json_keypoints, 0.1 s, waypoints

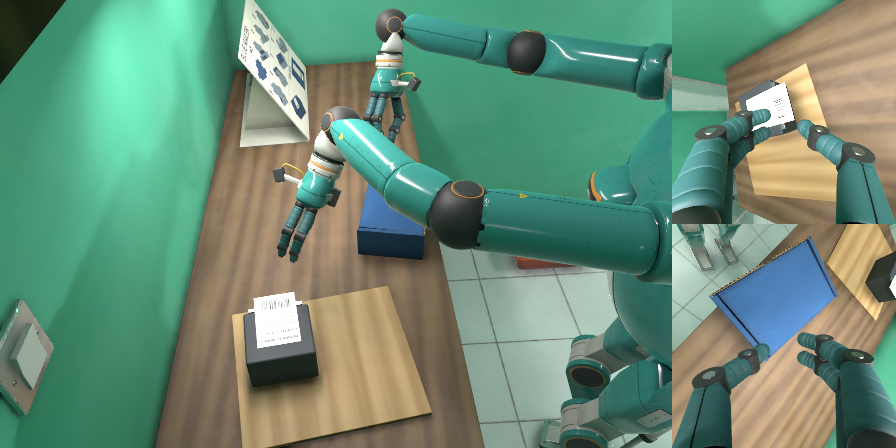R 625 -125 168, -10 48 -87, 35 83 42, 30, tips 0 -24 145, 12 23 146, -12 22 146. L 671 265 170, 23 56 -80, 17 -83 -53, 29, tips 0 23 145, 12 -23 147, -12 -23 147. Base. Camera 284 903 907, 31 -67 -68, -93 -37 -6
{"right": {"points": [636.7, -183.7, 272.1, 616.0, -146.3, 157.3, 633.7, -104.7, 178.5], "thumb": [0.0, -24.4, 145.4], "index": [11.5, 22.7, 146.5], "middle": [-11.5, 22.4, 146.2]}, "left": {"points": [643.5, 197.8, 266.1, 674.8, 244.4, 157.3, 666.5, 285.0, 183.3], "thumb": [0.0, 23.5, 145.2], "index": [11.5, -22.6, 146.7], "middle": [-11.5, -22.6, 147.0]}, "base": [0.0, 0.0, 0.000]}

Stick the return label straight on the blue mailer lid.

{"right": {"points": [636.0, -182.9, 272.1, 616.2, -145.2, 157.2, 633.7, -104.6, 178.0], "thumb": [0.0, -24.4, 144.9], "index": [11.5, 22.8, 146.5], "middle": [-11.5, 22.3, 146.3]}, "left": {"points": [664.3, 189.7, 223.1, 693.2, 256.3, 124.4, 673.5, 290.6, 154.1], "thumb": [0.0, 23.9, 145.3], "index": [11.5, -22.8, 146.8], "middle": [-11.5, -22.5, 147.1]}, "base": [-0.1, -0.4, 0.000]}
